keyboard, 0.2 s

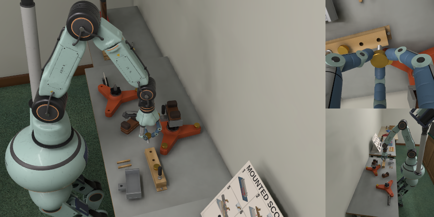R -49 1089 1043, 1 100 0, 48 0 88, 21, tips 0 -19 145, 16 9 145, -15 9 146. Base. Camera 1237, 1 67 74, 100 -1 0

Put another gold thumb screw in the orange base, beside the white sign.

> a22 r15 w43 q18 x15
